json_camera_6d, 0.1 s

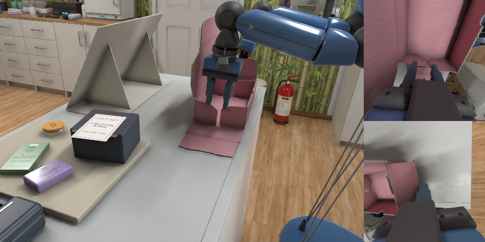R 202 -171 1055, -33 90 28, 31 -18 93, 0. L 99 -54 803, -8 89 46, 93 23 -28, 37. Base. Camera 381, 3 -90 -44
{"right": {"position": [0.202, -0.171, 1.055], "rotation": [-0.894, -0.391, 0.219, 0.307, -0.179, 0.935], "gripper": 0.000}, "left": {"position": [0.099, -0.054, 0.803], "rotation": [0.354, -0.401, 0.845, 0.931, 0.232, -0.280], "gripper": 0.037}, "base": [0.000, 0.000, 0.000]}

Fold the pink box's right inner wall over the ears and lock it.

{"right": {"position": [0.190, -0.179, 1.030], "rotation": [-0.876, -0.458, 0.151, 0.315, -0.305, 0.899], "gripper": 0.040}, "left": {"position": [0.099, -0.043, 0.808], "rotation": [0.354, -0.405, 0.843, 0.933, 0.217, -0.287], "gripper": 0.039}, "base": [0.000, 0.000, 0.000]}
